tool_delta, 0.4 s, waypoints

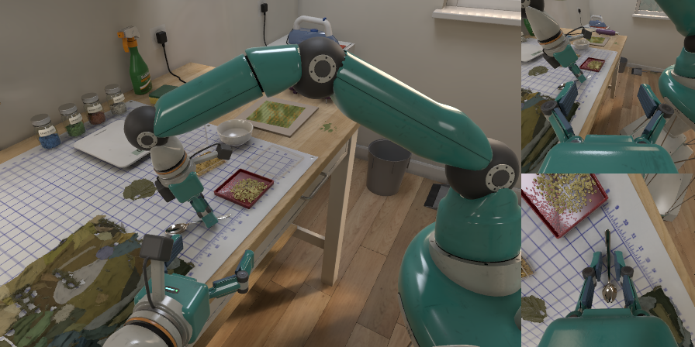R -129 506 542, 28 95 13, 41 0 -91, 20. L -80 384 342, 30 18 94, 95 0 -31, 96. Camera 527, -2 60 80, 100 4 0

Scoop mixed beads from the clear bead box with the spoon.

R502500501500447500500 L500500500500500500500
